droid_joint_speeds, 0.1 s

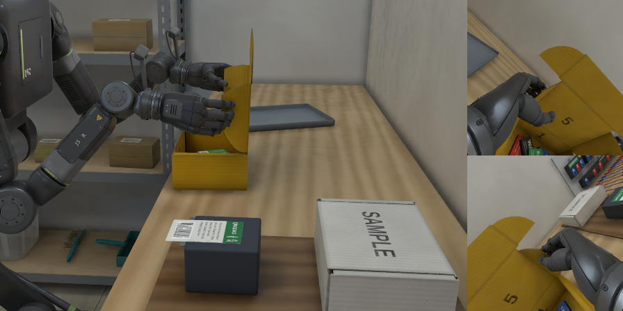R joints 16 9 -16 127 -17 -59 107, 539 -144 1016, 80 57 -17, 58 -82 0, 0, tips 15 41 125, 22 53 125, 3 53 126, -12 53 121, -27 54 109. L joints 20 21 -16 123 10 -50 101, 545 118 1017, 59 -79 -17, -80 -59 0, 47, tips 15 -16 124, 21 -79 125, 4 -78 125, -12 -77 122, -27 -80 109. Torso joints 270. Base. Camera 590 -1313 1302, -3 95 -32, 100 3 1

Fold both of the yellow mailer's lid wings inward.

[0.00, 0.24, -0.20, 0.11, 0.16, -0.01, 0.15, 1.00, 0.000, 0.000, 0.000, 0.000, 0.000, 0.000, 0.000, 0.000, 0.000, 0.000, 0.000, 0.000, -0.001, 0.013, -0.001, 0.00, 0.00, 0.00, 0.00, 0.00, 0.00, 0.00, 0.53, 0.000, 0.000, 0.000, 0.000, 0.011, -0.007, 0.000, 0.000, 0.000, 0.000, 0.000, 0.000, 0.000, 0.000, 0.000, 0.001, 0.000, 0.000, 0.00]
